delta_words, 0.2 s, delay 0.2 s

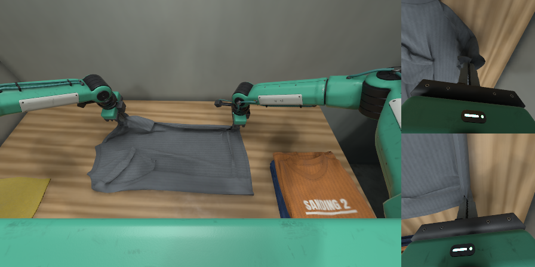R 161 653 506, 1 100 7, 0 -7 100, 2. L -345 595 507, 0 98 21, 1 -21 98, 4. Base. Head 0 54. Camera 1510, 0 82 58, 100 0 0

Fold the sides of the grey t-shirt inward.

R up 7 near 31 tipaway 8 open 1 L right 3 up 13 near 63 tipaway 5 close 1 B500500500
